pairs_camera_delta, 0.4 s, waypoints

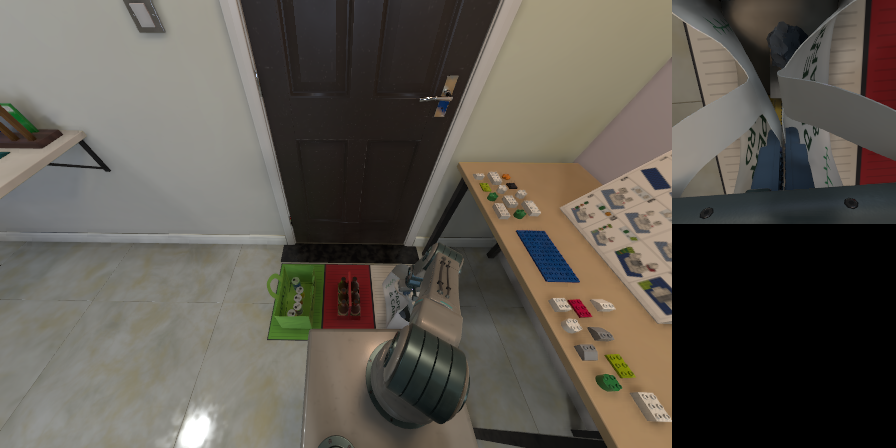R 369 368 1204, -1 65 76, -100 -1 0, 2. Base. Head 0 50. Camera 1370, 0 -64 -77

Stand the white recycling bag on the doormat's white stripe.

position x=+0 y=+20 z=+24 rotation rx=+0.2 ry=+0.1 rz=+0.0 grip=-2 | base forward=+0 left=+0 turn_left=+0.0 | head pan=+0.2 tilt=-0.1
